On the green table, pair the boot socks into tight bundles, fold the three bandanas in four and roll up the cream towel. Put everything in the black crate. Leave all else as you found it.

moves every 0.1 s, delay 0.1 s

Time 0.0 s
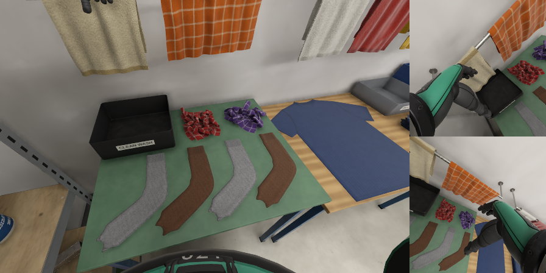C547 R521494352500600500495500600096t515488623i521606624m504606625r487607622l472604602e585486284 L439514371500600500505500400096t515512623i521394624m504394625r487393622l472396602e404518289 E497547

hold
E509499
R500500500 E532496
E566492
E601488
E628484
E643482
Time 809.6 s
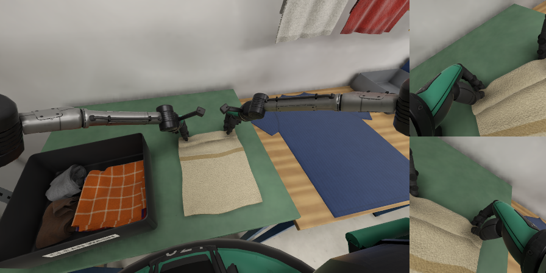C550 R525630369484598488480508598001t516535625i523551626m507552626r491541557l479541552e596540302 L481630360520598496521492403002t516466625i524450626m507449626r490460559l479461553e418541288 E489549

Rr499502499 Li498509497l500499499
Lr499499499l500499499
hold
Lm498508496r500499499l500499499
Lt501482494r500498499
hold
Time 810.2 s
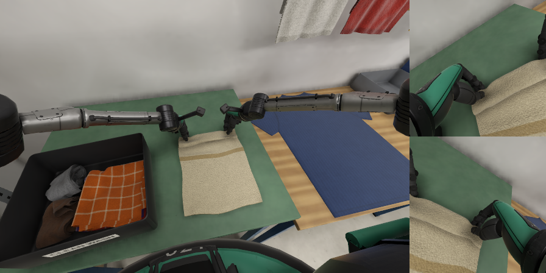C550 R525630369484598488480508598001t516535625i523551626m507552626r490543556l478542551e596540302 L481630360520598496521492403001t516467625i525451625m506450626r490458556l478458551e418541288 E489549

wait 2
R500500500 L500499499
R500498500 L501497499e499495500
R501495499501500500500e502495499 L501494499501501501500e499493501
R501492498502500500500 L501492498502501501500e498493500
R501490497504500500500 L501490496504500501500
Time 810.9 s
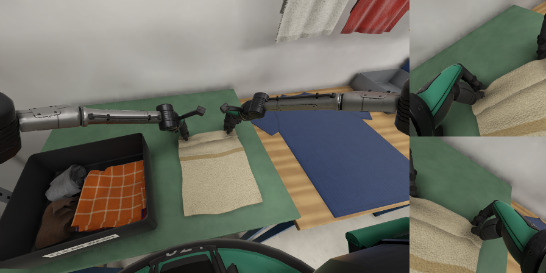C550 R525629368484598489480508598001t516536625i523551626m507552626r490543556l478542551e597539302 L481629359519598496520492402001t515466625i524452625m505450626r490457556l478458551e418539288 E489549

R501489496505500501500 L501489495505500501500
R502491494507500502500 L502490493507500502500
R501492493508500502500 L502490493508500502500
R501493492509500502500 L502492492509500502500
R501493492509500502500 L502493493509500502500
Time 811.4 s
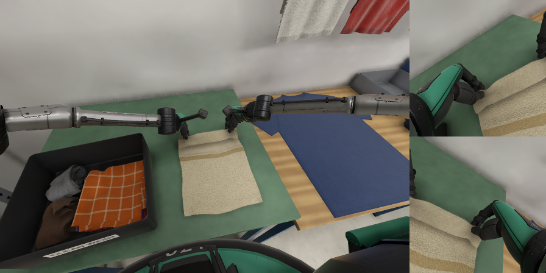C550 R525624366482598499480498598001t516536625i523551626m507552626r490543556l478542551e601539298 L482624357517598506520502402001t515466625i524452625m505450626r490457556l478458551e415537287 E489549

R502495491509500502500 L501496492509500502500
R502495491509500502500 L501496491509500502500e496501498
R502497490509500502500 L502497490510500502500e498501499
R502497490509500502500 L503496490510500502500e499504499
R502498490509500502500 L503498489509500502500e498506498
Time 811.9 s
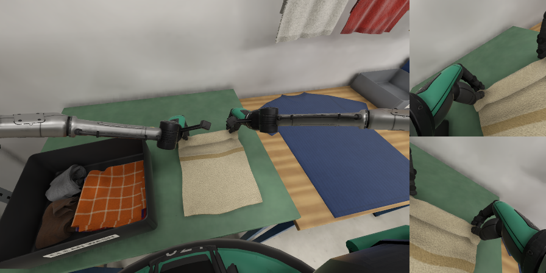C550 R526621363479597514480481596001t516536625i523552626m507552626r490543556l478542551e607542292 L482621353513597522520519404000t515466625i524452625m505449626r490457556l478458551e413538286 E489549

R502498489509500502500 L502498489509500501500e498506498
R502499489509500502500 L502499490509500502500
R502500489510500502500 L502500489509500502500
R502501489510500502500 L503501489509500502500
R502502488509500502500 L502502489509500502500
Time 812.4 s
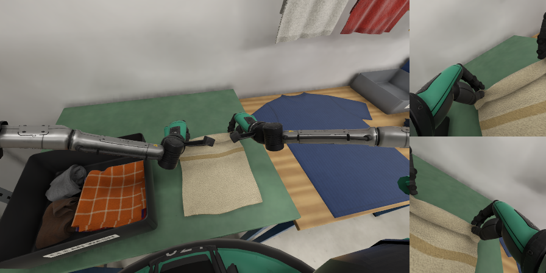C550 R527620358476592530481465592000t516537625i523552626m507552626r490543556l478542551e611545286 L483620349510592537519535408000t515466625i524451625m505449626r490457556l478458551e413541285 E489549

R503504489509500501500 L503504489509500502500t501483495
R502504489509500502500 L502505488510500502500
R502505489509500502500 L502505488509500502500
R502506489508500502500 L502506489508500502500
R502507490507500501500 L502506491507500501500
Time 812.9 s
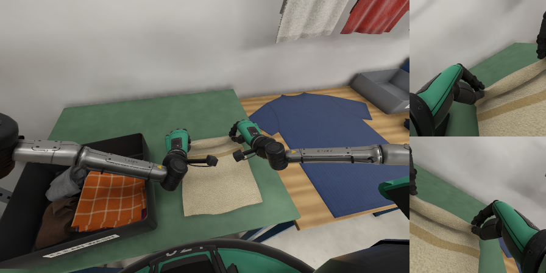C550 R528622353473586544483451585000t516537625i523552626m507552626r490543556l478542551e613549282 L484622343507585552517550415000t515465625i524451625m505449626r490457556l478458551e414547285 E489549

R501507492505500501500 L502507493505500501500
R501505495503500501500 L501506495503500501500e500512496
R500504497502500501500 L501504497502500501500e498512495
L500502498502500500500
hold
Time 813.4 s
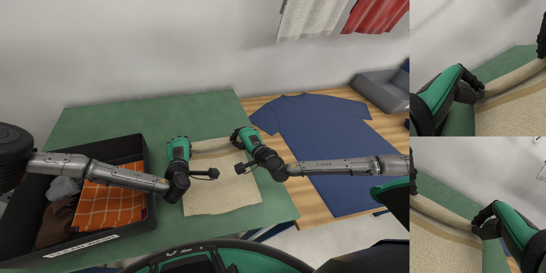C550 R529624350471581551484443581000t516537625i523552626m507552626r490543556l478542551e613551281 L485624340506581558516557419000t515465625i524451625m505449626r490457556l478458551e415553284 E489549

hold
hold
hold
R501500499501499500500 L499500500
R501501498t500511496i499496498m499497497r500500501l500499501 L499501499t501488496i498503499m501503497r500501502l500501501
R502503497t500499499i500507500m499508499r500499504 L499503497t500500498i500490501m501492499r500502504l501502503
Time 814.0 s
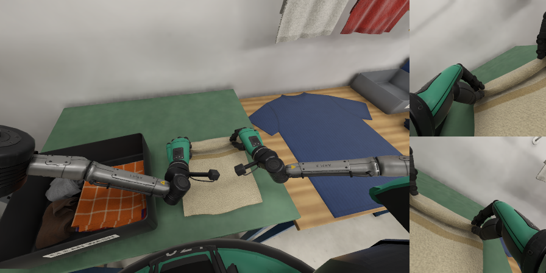C550 R529625349471581551483443580000t516537625i524552626m507552626r490543556l478542551e613552281 L485625340506580559516558420000t515465625i524451625m505449626r490457556l478458551e415554283 E489549

R501503497t499488499i500516500m499516499r500498508l501497505 L500503497499500500500t500510499i501482500m501483499r500502508l501502507
R501503497497500499500t500485500i500517500m500517500r500499505l501498507 L500503497496500499500t499513500i500481500m500482500r500501505l501502507
R501502497493500498500i500512499 L500501498493500498500i499485499
R501500498488500497500m500504500r500500502 L500500498488500497500i499494499m500495500r500500502
R500498499485500497500t500499500i500501500l500500502 L500499499485500497500t500501500i500498500l500500501
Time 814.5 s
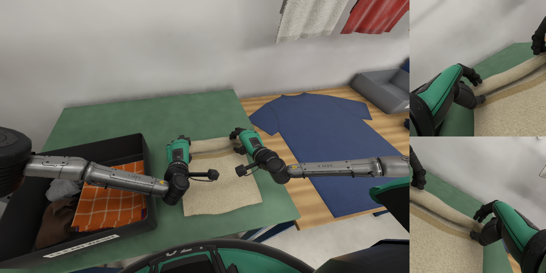C550 R530626348472584546482448584031t515524624i524570625m506571625r490541563l479539558e613551280 L485626339507584554517552416031t515476624i524430625m506430625r490459563l479461559e414554283 E489549

R500498499484500497500r500500502 L501499498484500497500r500500502e493487501
R499499498486500498500r500500502e501488505 L501499498486500497500r500500502
R500499497490500498500 L501499497490500498500
R500499498494500499500r500499501 L500499498494500499500
R501499498496500499500 L500499499497500499500
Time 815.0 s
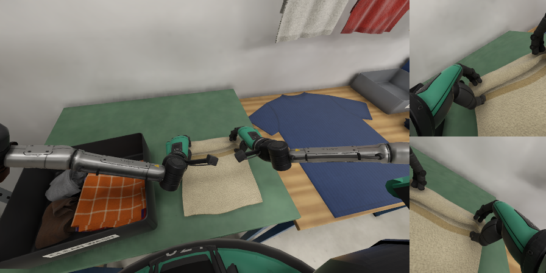C550 R530626346476593526481469593032t515523624i524570626m506570625r490541566l478539560e614546281 L485626337511594533519531407032t515477624i524429626m506429625r490459566l479461559e411548283 E489549

R500499499
hold
hold
R500500500
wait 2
R500495504493500498500 L499495503492500499500
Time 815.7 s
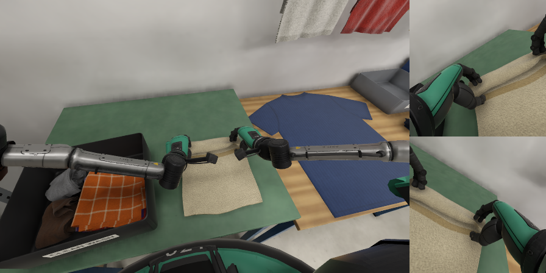C550 R530626346476594524480471594032t515523624i524570626m506570625r490540566l478539560e614545282 L486626337512594532520529406032t515477624i524429626m506429625r490459566l479461559e410548283 E489549

R498490509486500497500 L498490507485500498500
R496487517483500497500 L497488515483500497500e497478503
R495490521484500497500 L496490521484500497500
R495493524484500497500 L496493524484500496500
R495496522484500497500 L496496522484500496500
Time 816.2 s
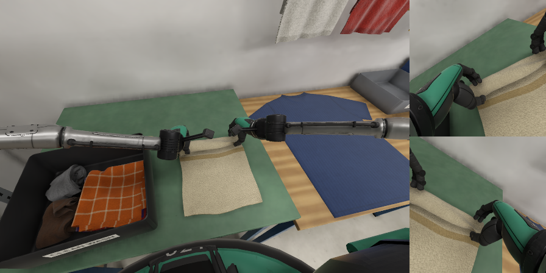C550 R529622352481598502479494598032t515523624i524570626m506570625r490540566l478539560e612541287 L484622343516598509520506402032t515477624i524429626m507429625r490459566l479461559e409541284 E489549

R497497514489500498500 L498497513490501497500
L499498505
L500499499499500500500
hold
R500500499
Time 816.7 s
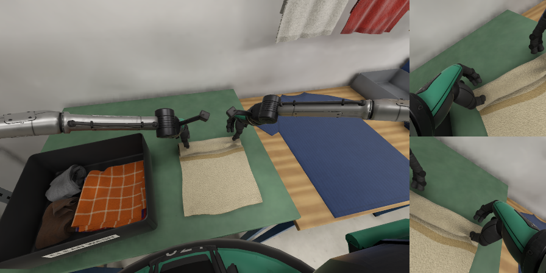C550 R528621356483598490479507598032t515523624i524570626m506570625r490540566l478539560e607538293 L484621347519598496520492402032t515477624i524429626m507429625r490459566l479461559e410539285 E489549

hold
hold
R498504505496501499500 L498504506497500499500
R497507510493501498500 L497508511494500498500
R497511509 L498512510e508503504
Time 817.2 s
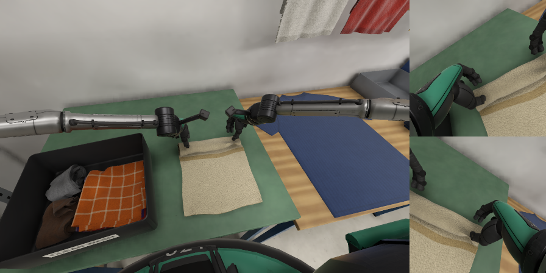C550 R527623357484598487480510597032t515523624i524570626m506570625r490540566l478539560e606538294 L483622348520598494520490403032t515477624i524429626m507429625r490459566l479461559e411539285 E489549

R499513504498500499500 L500514504498500500500
R500513500 L500513500
R501510500 L500510499
R500508499e496501503 L500508499
R500506499 L500506500
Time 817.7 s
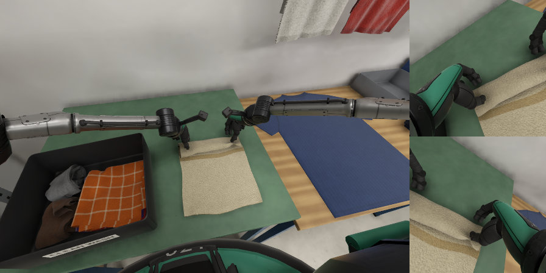C550 R527628359485598483480514597032t515523624i524570626m506570625r490540566l478539560e602540298 L483628350520598491520487403032t515477624i524429626m507429625r490459566l479461559e414541286 E489549

R500504500 L500504500
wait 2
Rt499500500
hold
Rt499504500i500494500m500495500 Lt500495500i500506500m500505500
hold
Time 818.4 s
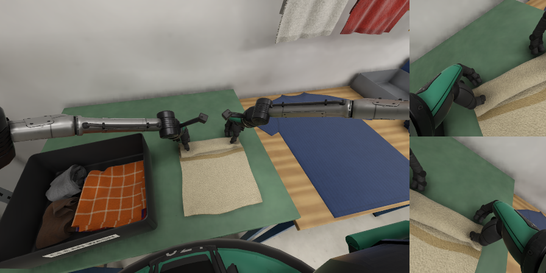C550 R527630359485598483480514597032t515524624i524570626m506570625r490540566l478539560e601540298 L483630350520598491520487403032t515476624i524429626m507430625r490459566l479461559e414542286 E489549

Rt500504500i500494500m500495500 Li500506500m500505500
Rt500505500i500494500m500495500 Lt500496500i500506500m500505500
Ri500494500m500495500 Lt500496500i500506500m500505500
Rt500505500i500494500m500495500 Lt500495500i500507500m500505500
Rt500506500i500493500m500495500 Lt500495500i499507500m500505500
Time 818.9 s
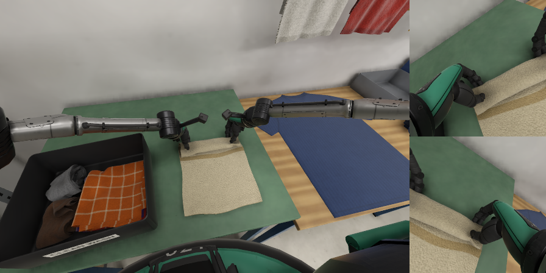C550 R527630359485598483480514597019t515527625i524560626m506562626r490540566l478539560e601540298 L483630350520598491520487403018t515472625i524439626m507438625r490459566l479461559e414542286 E489549

Rt500507500i500493500m500494500 Lt500494500i499507500m500505500
Rt499508499i500493499m500494499 Lt500493499i499508499m500506500
Rt499503499i500492499m500493499 Lt500492499i500509498m500506499
Ri499492498m500493499 Lt500496499i500509498m500507499
Rm500493499 Li499503499m499507499
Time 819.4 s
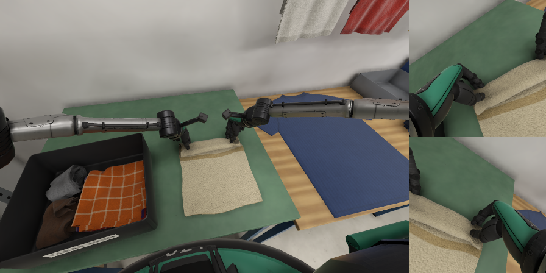C550 R527630359485598483480514597011t515528625i525552626m507557626r490540566l478539560e601540298 L483630350520598491520487403010t515470626i525447626m507443626r490459566l479461559e414542286 E489549

Rm500492499 Lm499507499
Rm499492499 Lm499508499
Rt500507499i499500500m499496498 Lt500492499i500501500m500506499
Rt501514497i499497499m499494496r500500499l501500499 Lt501486497i500505498m500505497r500500499
Rt501519495i498494498m499492495r500500497l501500497 Lt501480495i499508497m499507495r500500497l501499498
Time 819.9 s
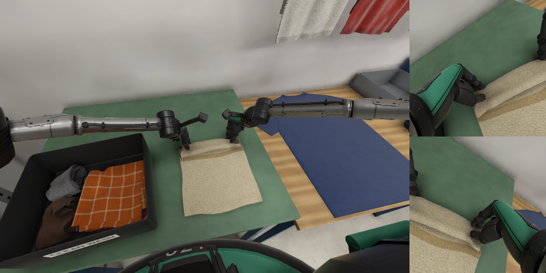C550 R527630359485598483480513597009t515527625i524549625m506553627r490540566l478539560e601540298 L483630350520598491520487403009t515473626i524450626m507448627r490459566l479461559e414542286 E489549

Rt501521494i498492497m499490495 Lt502476493i497510496m499509494
Rr500500497l501500497 Lr500500497l501500497
Rr500500497l501500497 Lr500500497l500500498
Ll500500498
Rr500500497l500500498 Lr500500497l500500498
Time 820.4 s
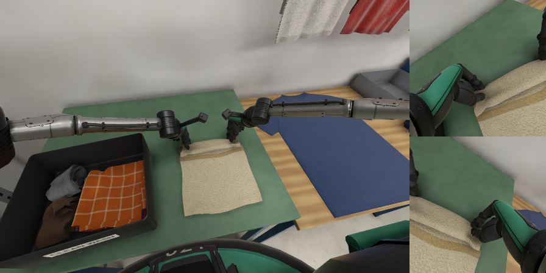C550 R527630359485598484480513597002t515532625i524547625m506551626r490540561l479539555e601540298 L483630350520597491520487403007t515471626i524451625m507448626r490459562l479461556e414542286 E489549

Rt501517495r500501497l500500498 Ll500499498
Rl500501498 Lr500499497l500499498
Rm499491496r500501498l500501498 Ll500499498
Rt501517495r500501498 Lr500499498l500499498
Rl500501499 Lr500499498l500499498
Rr500501499l500501499
Ri497493497r500501499 Lr499499499
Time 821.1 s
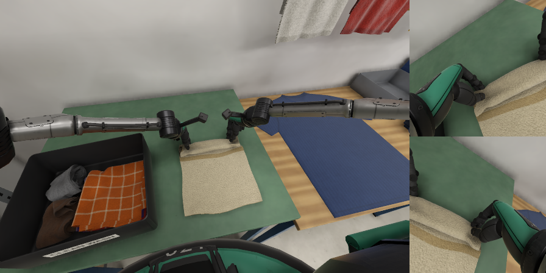C550 R527629359485598484480513597002t515532625i524547625m506551626r490541557l478541552e601540298 L483630350520597491520487403007t515471626i524451625m507448626r490458557l478459552e414542286 E489549

Rl500501499
Rt501518495r499501499
hold
hold
Rr500501500
Rm500491495
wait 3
R500500500 L499499500
R501498500501500501500 L499497500501500500500
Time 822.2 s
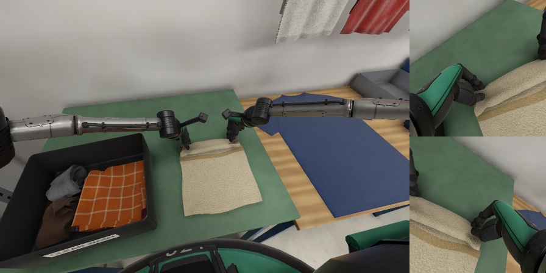C550 R527629359485598484480513597002t515533625i523548625m507551626r490543556l478542551e601540298 L483630350520597491520487403007t515471626i524451625m507448626r490458556l478458551e414542286 E489549

R501495499502500501500 L499494500502500500500
R501493497503500501500 L500491498503500501500
R501490496505500501500 L500489497505500501500
R502489495507500502500 L501489495507500501500
R501490494509500502500 L500490494509500502500
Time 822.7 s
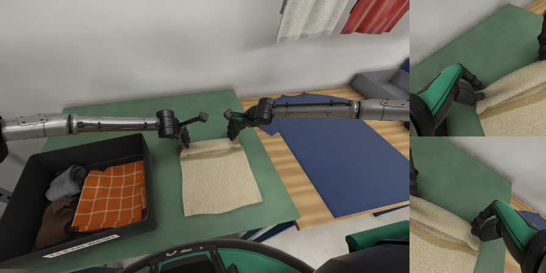C550 R527627358484598488480509598001t516534625i523548625m507550626r490543556l478542551e604540296 L483626349520598495520491402005t515470626i524452625m507448626r490458556l478458551e412541285 E489549

R501491493509500502500 L501491493509500502500e495496498
R502493492509500502500 L501492492509500502500
R502493492509500502500 L502493492510500502500
R502495491510500502500 L502494491510500502500
R501495491510500502500 L502495491510500502500
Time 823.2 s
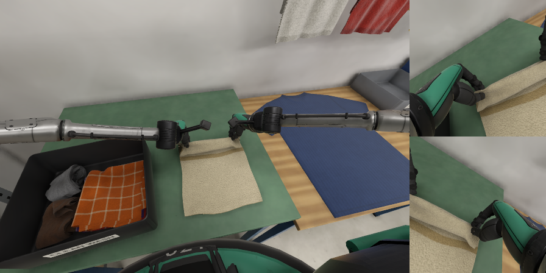C550 R528622355480598503480493598000t516534625i523548625m507550626r490543556l478542551e609541290 L483622346517598511520507402005t515470626i524452625m507448626r490458556l478458551e410540284 E489549

R501496490510500502500 L502496490509500502500
R502496490510500502500 L502497489509500502500
R503497488509499502500 L502498489510500502500e501504500
R503497488509499502500 L502498489510500502500
R503499488509500502500 L503498488510500502500
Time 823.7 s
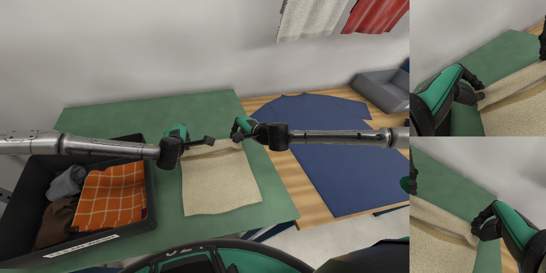C550 R529620351477595520480476595000t516534625i523549625m507551626r490543556l478542551e614543283 L484620342513595527520524405005t515469625i524451625m507447626r490458556l478458551e409542283 E489549

R502501488510500502500 L503500488509500502500
R502502488510500502500 L502502488509500502500
R502503488510500502500 L502503488510500502500
R502503488509500502500i498491496 L503503488510500502500t501480494
R503504488509500502500 L503505487509500502500e509510502
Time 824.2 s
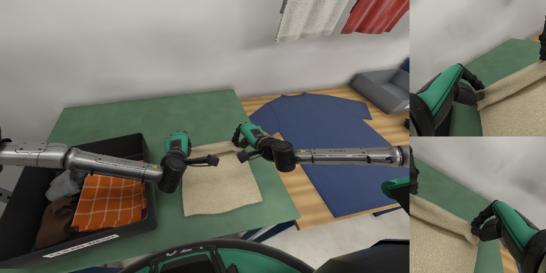C550 R530620345474590535482459589000t516534625i523549625m507551626r490543556l478542551e617545278 L485619337510590543519541410005t515469625i524451625m507447626r490458556l478458551e410547283 E489549

R503506488509500501500 L503505488509500502500
R502507488508500501500 L503506488508500502500
R502507490507500501500 L501507490507499502500
R501507492505500501500 L501507492505500501500
R501505495504500501500 L501506495504500501500
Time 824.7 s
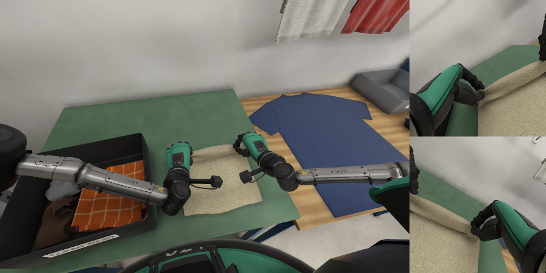C550 R531622340472583548483446583000t516535625i524549625m507550626r490543556l478542551e617548276 L487622331507583555517554417004t515469625i524451625m507447626r490458556l478458551e414552283 E489549

R500504496 L500504497
L500502498
R500501499501500500500
hold
hold
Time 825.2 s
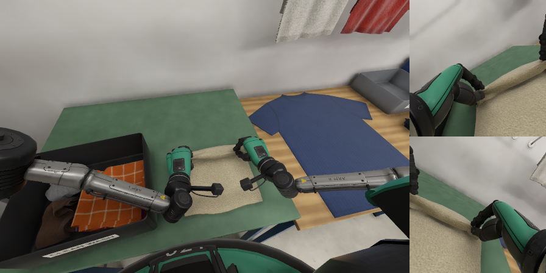C550 R531624339471581551484443580000t516535625i524549625m507550626r490543556l478542551e616550276 L487624329506581558517557419004t515469625i524451625m507447626r490458556l478458551e415555283 E489549

L500499500501500500500
hold
hold
L501500499
R500500499 L501501498
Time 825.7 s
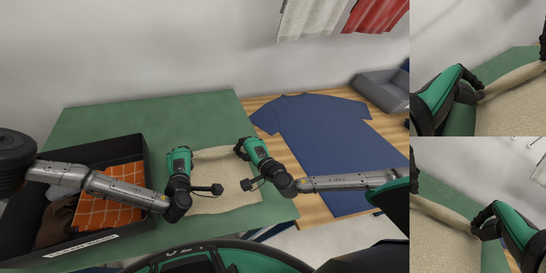C550 R531624338471581552483443580000t516535625i524549625m507550626r490543556l478542551e616550276 L487623330506581559517557420004t515469625i524451625m507447626r490458556l478458551e415555283 E489549

R501500497 L501501497
R501500496 L501501497
R501500496 L501501496
R500501497 L501501496
R500501498
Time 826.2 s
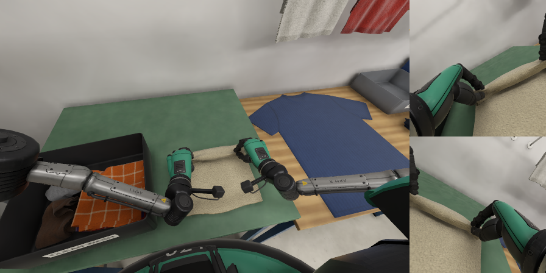C550 R532624337471581552484443580000t516535625i524549625m507550626r490543556l478542551e617550275 L488624328506580559517557420004t515469625i524451625m507447626r490458556l478458551e416555283 E489549

R500500498 L501501498
hold
hold
hold
R500501499t500513495i498494497m499494496l500500501 Lt501483495i498506498m498507496
R500502499500499500500t499503498i500505501m499505499r500500503 L499501499t500493497i500495500m499497498r500501502l500500502e497502497
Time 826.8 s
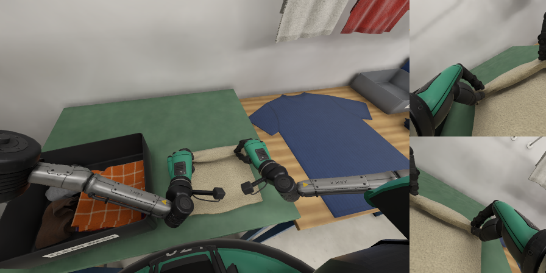C550 R532624337471581552483443580000t516535625i524549625m507550626r490543556l478542551e617550275 L488624327506580559517557420004t515469625i524451625m507447626r490458556l478458551e416556283 E489549

R501502498t499492499i500517501m499517499r500498505l501498504 L499502498t500505499i501483501m499486499r500502507l501503505e496506495
R501502497499500500500t499488500i499520500m499520500r500497508l501497507 L499503497499500501500t500509499i501481500m500483499r500502509l501502505e495507494
R501503497495500499500t499487501i499519500m500516500l501498506 L500502497496500500500t500511500i499480499m500485499l500501503
R500501498491500498500i499509499m500507500r500499505 L500500498492500498500t500507500i499490499m500493500r500500504l500500502
R500500499488500498500i500503500r500500502l500500502 L500499499488500497500t500502500i499497500m500499500l500500502
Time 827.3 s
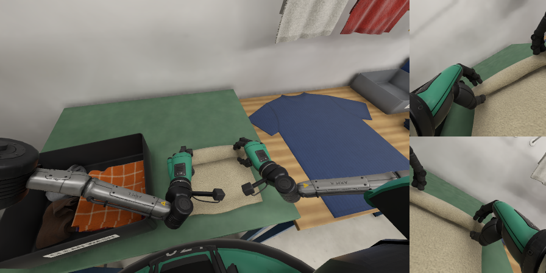C550 R532626335471583548482446582032t515524624i524570626m506571625r490540564l479539558e617550275 L488626326506583556517554418033t515477624i524429625m506428625r490460565l478461556e414559281 E489549

R500499499485500497500 L500499499485500497500
R501499499485500497500 L501499499485501497500l501500502
R500498498487500498500t500501500 L501499498487501497500e492490500
R500499497491500498500 L500499498491500498500
R500499497494500499500 L500499498494500499500
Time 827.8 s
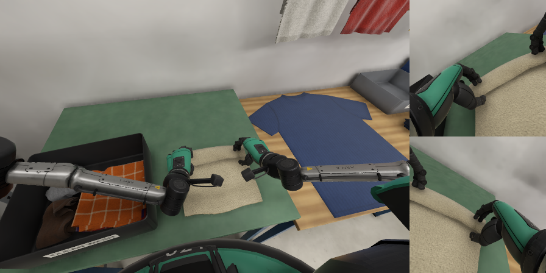C550 R532626334475593527481467593034t515522625i524571626m506572625r490540566l478539559e619545274 L488626325511593535518533407034t515478624i523429625m506429625r490460566l479461559e410554280 E489549

R500499499497500499500 L500499499497500499500
hold
hold
hold
R500494503493501498500e499492505 L500495503492499499500
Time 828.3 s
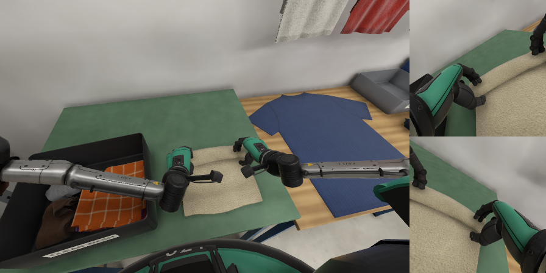C550 R532626333476594524480471594034t515523625i524571626m506572625r490540566l478539559e619544274 L488626324512594532519529406034t515478624i523429625m506429625r490460566l479461559e409553280 E489549

R499489508485501497500 L500490507484499498500
R496486517482500496500 L498486516481500497500
R494488524482500496500 L495489523482500496500e494479503
R493491529483500497500 L494492529483500496500
R494495527484500497500 L494495528484500496500
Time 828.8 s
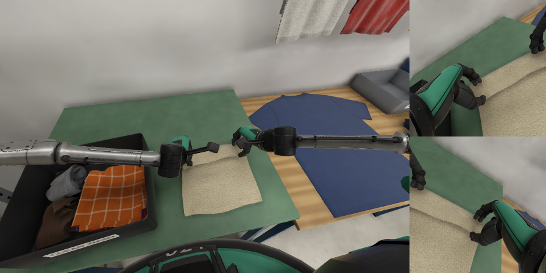C550 R531621340482598500480496598034t515523625i524571626m506572625r490540566l478539559e616541280 L487622330516598507521504402034t515478624i523429625m506429625r490460566l479461559e406546281 E489549

R496497517489500498500 L497497518489500497500
R498498506 L499498507496500499500
hold
hold
hold
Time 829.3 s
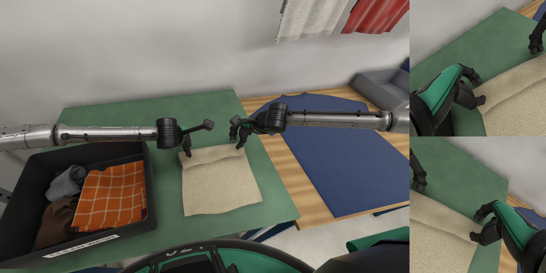C550 R530620345484598488480509598034t515523625i524571626m506572625r490540566l478539559e612540287 L486621336519598495520491403034t515478624i523429625m506429625r490460566l479461559e407543282 E489549

hold
hold
R500500501 L499500501 B499500500
R500500503 L499500502 B497500500
R499500505 L499500504 B495500500
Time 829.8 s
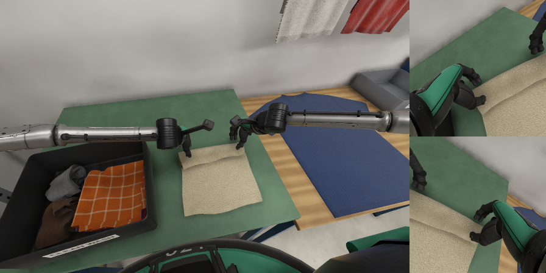C550 R530621345484598488480509598034t515523625i524571626m506572625r490540566l478539559e612540287 L486621336519598495520491403034t515478624i523429625m506429625r490460566l479461559e407543282 E489549

R499499506 L499499506 B493500500
R498499508 L499499508 B492500500
R498499510 L498499510 B490500501
R498499512 L498499512 B488500501
R498500513 L498499514e504497503 B486500501
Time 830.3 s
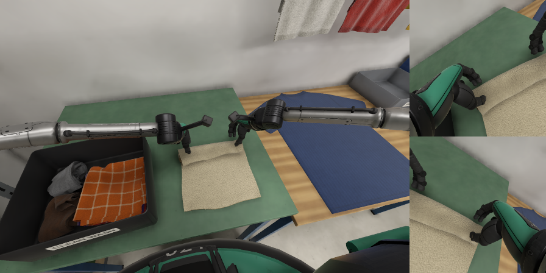C550 R529621350484598488480509598034t515523625i524571626m506572625r490540566l478539559e610540289 L485621340519598495520491403034t515478624i523429625m506429625r490460566l479461559e408543283 E489549

R497499513 L498499514e505496504 B485500500
R498499515e492498509 L497499515 B484500501
R498499517 L497500515 B483500501
R497499517 L497499517 B483500501
R496500516 L497501517 B483500500
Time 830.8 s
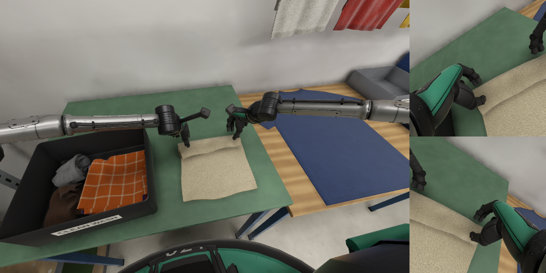C550 R528621358484598488480509598034t515523625i524571626m506572625r490540566l478539559e606540294 L484621348519598495520491403034t515478624i523429625m506429625r490460566l479461559e410542285 E489549

R497500517 L496500517 B483500500
R497499517 L497500516 B483500501
R498499516 L497499516 B483500501
R497499515 L497499515500501500500 B484500501
R498500514 L497499514 B485500500
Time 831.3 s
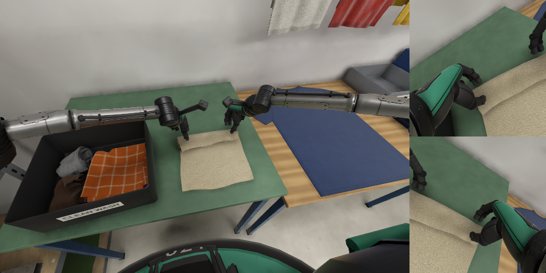C550 R526621366484598488480509598034t515523625i524571626m506572625r490540566l478539559e602541298 L482621357519598495520491403034t515478624i523429625m506429625r490460566l479461559e413543286 E489549

R497499513 L498499513 B487500501
R498500512 L498500513 B488500500
R498500510 L498500511 B490500501
R499500508 L498500509 B491500500
R499499506 L499499506 B493500500
